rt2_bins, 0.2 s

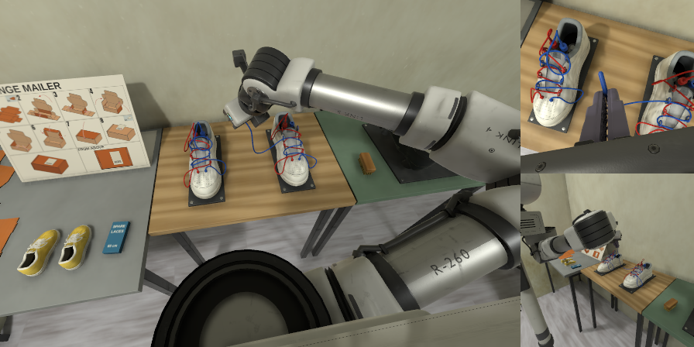R 691 -43 253, 58 15 -80, 45 -88 16, 4. Base. Head -9 54. Camera 242 -12 618, 59 -10 -80, -16 -99 0

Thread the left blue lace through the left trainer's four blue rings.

0 137 117 102 148 148 57 254 128 128 128 128 128
